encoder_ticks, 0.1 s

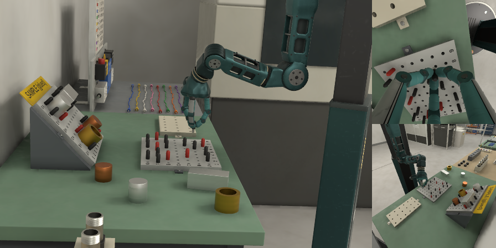R joints -33 -6 115 -33 -84 -128, 362 112 83, 1 -1 -100, -93 38 -1, 6, tips 0 -10 152, 11 6 151, -10 6 151. Torso joints 811. Base. Camera -238 1686 499, 36 -90 -24, -92 -38 6
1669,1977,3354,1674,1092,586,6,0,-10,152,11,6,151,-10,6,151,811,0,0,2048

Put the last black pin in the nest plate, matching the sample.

1641,1970,3309,1667,1126,633,0,0,6,143,-8,-5,139,9,-5,138,811,0,0,2048
